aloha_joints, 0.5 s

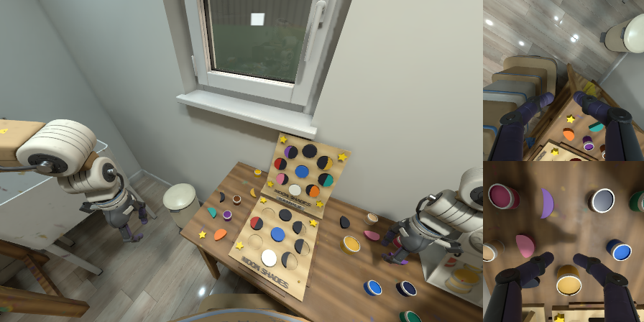R joints 100 74 -123 114 -67 -7 -21, 279 -449 75, 0 1 -100, -85 52 1, 26, tips 0 -22 146, 0 21 146. L joints 109 47 -118 127 -71 2 -6, 308 300 147, 0 0 -100, 99 13 0, 27, tips 0 22 146, 0 -21 147. Torso joints 567. Base. Camera 100 0 621, 73 1 -69, 1 -100 0
[1.906, 0.820, -2.064, 2.214, -1.238, 0.029, -0.098, 0.21, 0.000, 0.022, 0.146, 0.000, -0.021, 0.147, 1.748, 1.294, -2.151, 1.988, -1.162, -0.116, -0.369, 0.21, 0.000, -0.022, 0.146, 0.000, 0.021, 0.146, 0.567, 0.000, 0.000, 0.000]

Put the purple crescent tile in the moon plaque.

[1.905, 0.819, -2.064, 2.212, -1.238, 0.029, -0.099, 0.21, 0.000, 0.022, 0.146, 0.000, -0.022, 0.148, 1.673, 1.407, -2.169, 1.754, -1.066, -0.073, -0.629, 0.21, 0.000, -0.022, 0.146, 0.000, 0.021, 0.146, 0.567, 0.000, 0.000, 0.000]
